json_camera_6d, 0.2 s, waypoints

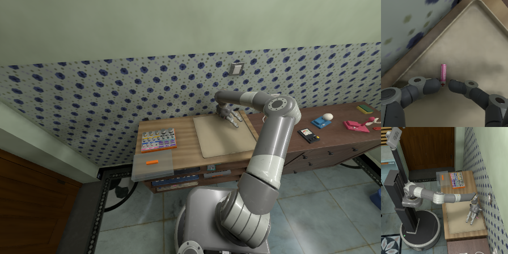R 285 -75 1061, 28 46 84, 77 43 -48, 12, tips 0 -19 158, 30 125 157, 0 17 160, -30 125 157. Base. Camera 1652, 0 -63 -78
{"arm": {"position": [0.285, -0.075, 1.061], "rotation": [0.580, -0.781, 0.232, 0.766, 0.426, -0.482], "gripper": 0.012, "thumb": [0.000, -0.019, 0.158], "index": [0.030, 0.125, 0.157], "middle": [0.000, 0.017, 0.160], "ring": [-0.030, 0.125, 0.157]}, "base": [0.000, 0.000, 0.000]}

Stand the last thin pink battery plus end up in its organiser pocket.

{"arm": {"position": [0.285, -0.070, 1.067], "rotation": [0.580, -0.781, 0.231, 0.766, 0.426, -0.481], "gripper": 0.012, "thumb": [0.000, -0.019, 0.158], "index": [0.030, 0.125, 0.157], "middle": [0.000, 0.017, 0.160], "ring": [-0.030, 0.124, 0.157]}, "base": [0.000, 0.000, 0.000]}
